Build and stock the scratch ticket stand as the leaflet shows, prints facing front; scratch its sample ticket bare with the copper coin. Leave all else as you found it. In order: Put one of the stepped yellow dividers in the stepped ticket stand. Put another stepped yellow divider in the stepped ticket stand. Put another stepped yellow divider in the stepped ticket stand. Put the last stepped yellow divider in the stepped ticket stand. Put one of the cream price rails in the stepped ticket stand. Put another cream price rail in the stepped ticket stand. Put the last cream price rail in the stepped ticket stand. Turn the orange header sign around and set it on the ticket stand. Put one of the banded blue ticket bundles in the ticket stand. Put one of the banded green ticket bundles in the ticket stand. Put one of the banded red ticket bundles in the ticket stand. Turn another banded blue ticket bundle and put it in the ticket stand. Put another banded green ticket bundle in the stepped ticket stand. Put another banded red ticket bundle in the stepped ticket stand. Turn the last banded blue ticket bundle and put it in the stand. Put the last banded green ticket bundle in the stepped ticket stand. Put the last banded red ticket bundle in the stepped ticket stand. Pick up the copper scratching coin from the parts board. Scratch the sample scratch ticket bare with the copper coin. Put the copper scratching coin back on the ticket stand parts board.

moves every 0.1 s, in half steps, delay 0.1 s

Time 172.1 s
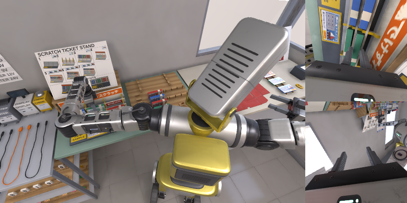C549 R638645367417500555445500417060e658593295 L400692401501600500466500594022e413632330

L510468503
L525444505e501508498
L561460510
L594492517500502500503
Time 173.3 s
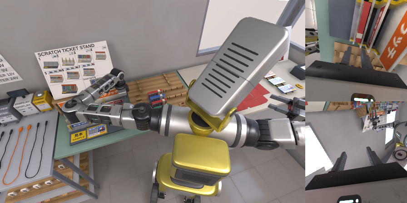C549 R638645367417500555445500417060e658592295 L452688410500600500468500595028e413630346

L610512521
L611512520
Re500502500 L609510519500502500500e542492595
L609510519500502500503e551492596
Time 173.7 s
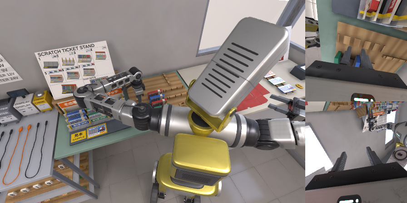C549 R638645367417500555445500417060e658592295 L476690414500600500468500595028e419630366

L608510520e560494592
L606512519e566500586
L590510517501502498500e563498568
L569506512
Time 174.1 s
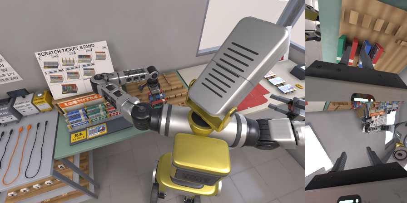C549 R638645367417500555445500417060e658592295 L499693418500600500469500595031e432629386

L538502506
hold
hold
hold
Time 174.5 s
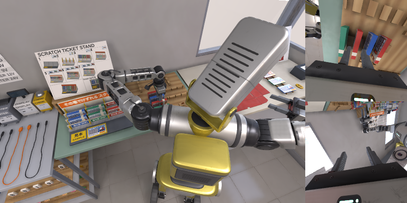C549 R638645367417500555445500417060e658592295 L506693419500600500469500595031e439628393

hold
L499524502500502500497
L499544502
L499546502497500501500
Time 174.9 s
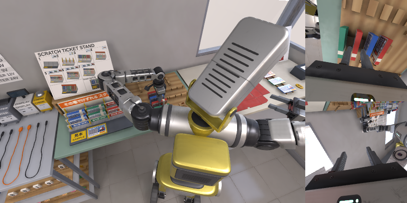C549 R638645367417500555445500417060e658592295 L506697419500600500470500595028e439629393

L499536502
L500522500500500500500
hold
hold
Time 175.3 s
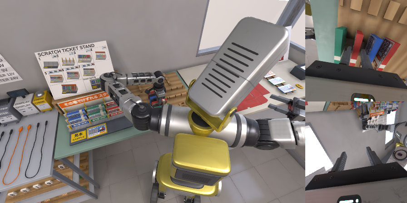C549 R638645367417500555445500417060e658592295 L506703419500600499470501595028e440633394

L500498500500500500472
hold
hold
hold
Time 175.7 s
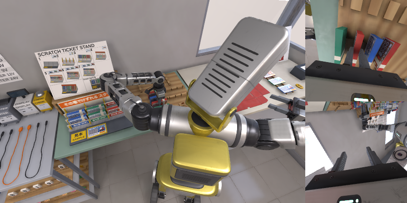C549 R638645367417500555445500417060e658592295 L505703419500600499470501595017e440633394

L500500500
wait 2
L498466499
L491436500
L465432496
L435444493
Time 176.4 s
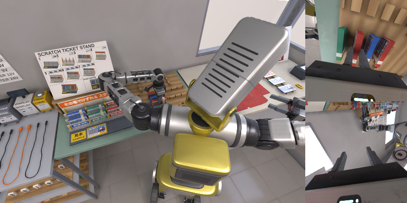C549 R638645367417500555445500417060e658592295 L505696419500600500470500595017e438630392

L413460492500498500500
L405472489
L403476488
L403476488
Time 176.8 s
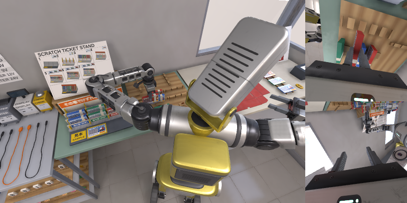C549 R638645367417500555445500417060e658593295 L488687417500600500469500595017e426628379

L400476489500498500500
L400476489
L402476490499498502500
L402478490499498502500
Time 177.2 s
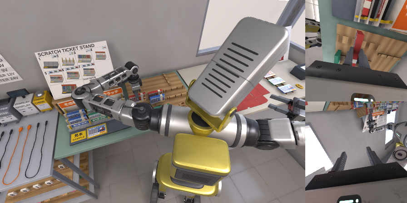C549 R638645367417500555445500417060e658593295 L466682415501600500469500595017e417629362

L402478490
L401476487e489510443
L403476488e494512450
L411482491499498502500e498512462
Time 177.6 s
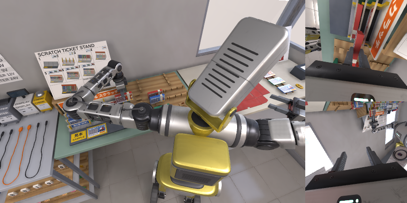C549 R638646367417500555445500417060e658593295 L445677413501600500468501595017e413630348

L432496494
L459510495
L480510498
L494504499
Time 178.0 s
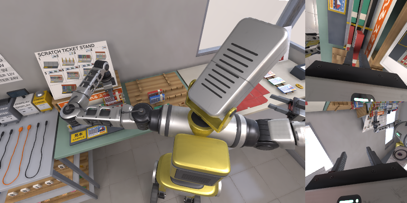C549 R638645367417500555445500417060e658593295 L430676411500600499467501594017e413632342

L500500500
hold
hold
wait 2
L503514499503500499500
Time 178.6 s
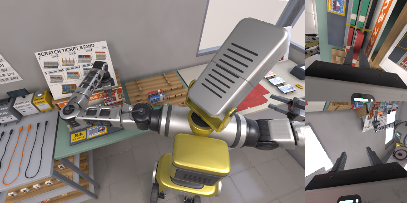C549 R638645367417500555445500417060e658593295 L429676411500600499467501594017e413632342

L504528498
L500532500
L498528503
L499524502
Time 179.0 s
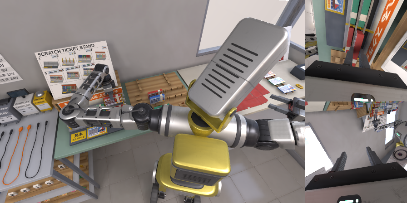C549 R638645367417500555445500417060e658593295 L429681411500600500467500594017e413632341

L500520500
L499514497
L500508496
L501514498
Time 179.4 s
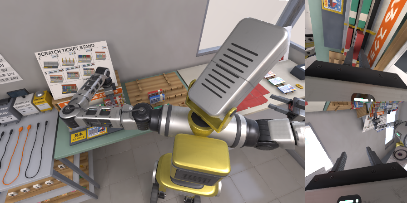C549 R638645367417500555445500417060e658593295 L429685411500600500467500594017e413632340

L500524500
L500526500
L500522500
L500512500
